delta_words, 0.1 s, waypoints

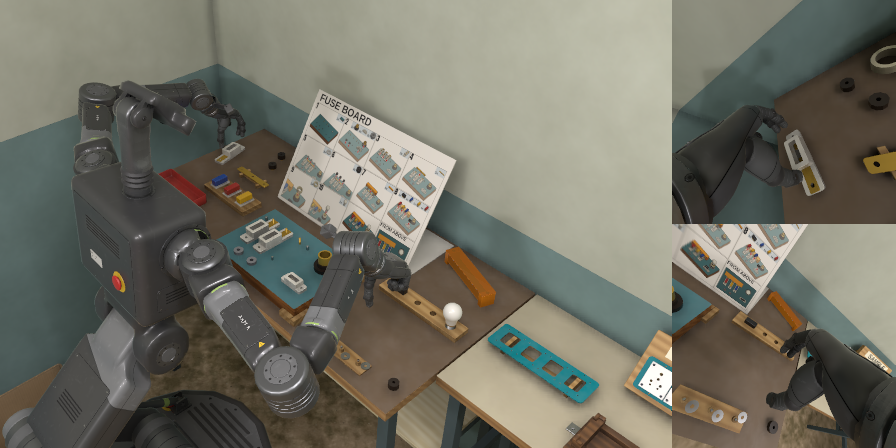R 114 1099 1159, 1 100 0, 74 -1 67, 68, tips 15 5 124, 24 88 125, 6 88 125, -10 40 66, -21 39 60. L -323 1213 1985, 0 100 -1, -56 0 -83, 73, tips 15 -3 124, 24 -91 126, 6 -91 125, -10 -40 66, -22 -39 59. Base. Camera 1272, 1 62 79, 100 -1 0

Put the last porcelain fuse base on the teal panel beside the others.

R near 1 ccw 1 tipleft 1t500500500i500500500m500500500r500500499l500500500 L left 1 down 25 near 2 cw 1 open 1t500500500i500500500m500501500r500500500l500500500 B500500500
